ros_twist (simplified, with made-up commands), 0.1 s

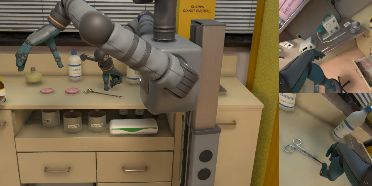R 166 -464 29, 0 0 -100, -57 -82 0, 12, tips 17 28 107, 17 66 108, 6 44 74, -10 40 66, -21 39 59. L 439 -46 277, 0 0 -100, -100 0 0, 96, tips 15 12 123, 21 -106 124, 4 -106 125, -13 -107 122, -28 -104 102. Camera 358 1012 569, -21 -91 -35, -98 21 2

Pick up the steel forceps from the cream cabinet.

right_twist: {linear: {x: 0.000, y: 0.000, z: 0.000}, angular: {x: 0.00, y: 0.00, z: 0.00}}
right_gripper: {position: 0.012}
right_thumb: {thumb_x: 0.000, thumb_y: 0.000, thumb_z: 0.000}
right_index: {index_x: 0.000, index_y: 0.000, index_z: 0.000}
right_middle: {middle_x: 0.000, middle_y: 0.000, middle_z: 0.000}
right_ring: {ring_x: 0.000, ring_y: 0.000, ring_z: 0.000}
right_little: {little_x: 0.000, little_y: 0.000, little_z: 0.000}
left_twist: {linear: {x: 0.000, y: 0.000, z: 0.000}, angular: {x: 0.00, y: 0.00, z: 0.00}}
left_gripper: {position: 0.096}
left_thumb: {thumb_x: 0.000, thumb_y: 0.000, thumb_z: 0.000}
left_index: {index_x: 0.000, index_y: 0.000, index_z: 0.000}
left_middle: {middle_x: 0.000, middle_y: 0.000, middle_z: 0.000}
left_ring: {ring_x: 0.000, ring_y: 0.000, ring_z: 0.000}
left_little: {little_x: 0.000, little_y: 0.000, little_z: 0.000}
